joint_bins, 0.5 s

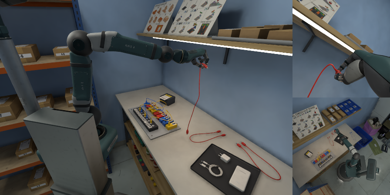R joints 62 -1 107 -6 14, 365 -528 551, 45 -53 -72, 16 -74 65, 1, tips 15 35 124, 16 57 125, 7 45 63. Torso joints 713. Base. Camera -438 -438 742, 86 25 -45, 26 -96 -3

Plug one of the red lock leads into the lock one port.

113 180 98 89 137 0 128 128 128 128 128 128 128 128 128 128 128 128 128
